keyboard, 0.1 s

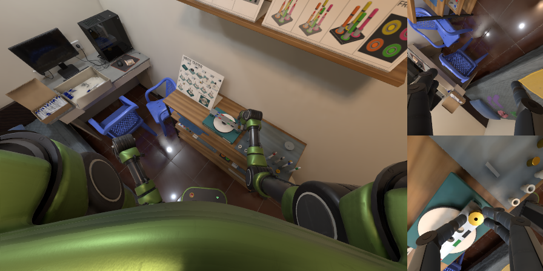R 264 857 493, -1 100 -3, 14 -3 -99, 28, tips 0 -23 144, 12 21 146, -12 22 147. L -435 766 269, -35 82 45, -13 44 -89, 126, tips 0 75 145, 12 -74 147, -12 -74 147. Base. Camera 981, 0 90 44, 100 0 0

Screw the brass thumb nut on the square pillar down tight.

R> z10 middle 0 -1 0
